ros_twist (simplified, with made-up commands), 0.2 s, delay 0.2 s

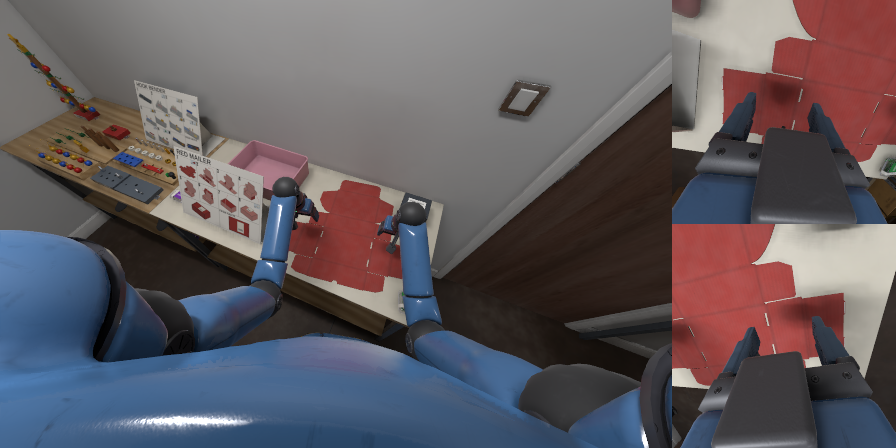R 543 -126 120, 26 6 -96, -11 -99 -9, 76. L 578 206 120, 25 -12 -96, -10 -99 10, 75. Base. Camera 98 11 848, 53 9 -84, 16 -99 0

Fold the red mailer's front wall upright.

right_twist: {linear: {x: 0.115, y: -0.025, z: -0.180}, angular: {x: 0.10, y: -0.01, z: 0.00}}
right_gripper: {position: 0.044}
left_twist: {linear: {x: 0.121, y: 0.004, z: -0.178}, angular: {x: -0.10, y: -0.01, z: 0.00}}
left_gripper: {position: 0.044}
cmd_vel: {linear: {x: 0.000, y: 0.000}, angular: {z: 0.00}}
